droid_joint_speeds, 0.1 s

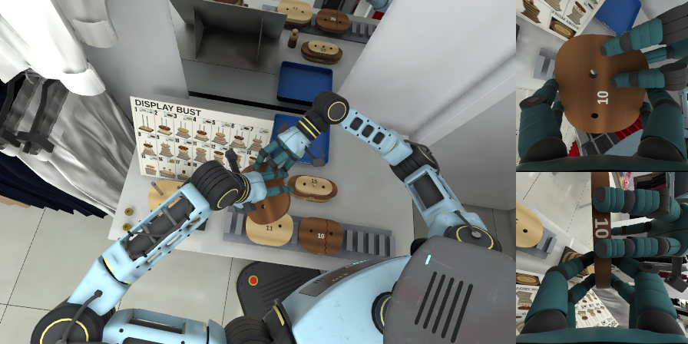R joints 56 25 -49 100 109 -76 -38, 402 67 331, -31 82 -47, 1 50 87, 9, tips 19 -13 130, 19 12 131, -19 13 130, -19 -12 130. L joints 106 64 -90 131 116 -67 155, 355 88 327, 2 -51 -86, -4 -86 51, 112, tips 18 65 131, 19 -65 131, -19 -65 131, -19 65 131. Torso joints 730. Base. Camera 203 226 1006, 28 -20 -94, -35 -93 9

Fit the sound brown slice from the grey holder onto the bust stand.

[-0.01, -0.01, -0.01, -0.01, -0.01, 0.00, -0.01, 1.00, 0.000, -0.141, 0.080, 0.000, 0.204, 0.165, 0.000, 0.204, 0.150, 0.000, -0.190, 0.145, 0.00, 0.00, 0.00, 0.00, 0.00, 0.00, 0.00, 0.12, 0.000, 0.000, 0.000, 0.000, 0.000, 0.000, 0.000, 0.000, 0.000, 0.000, 0.000, 0.000, 0.000, 0.000, 0.000, 0.00]
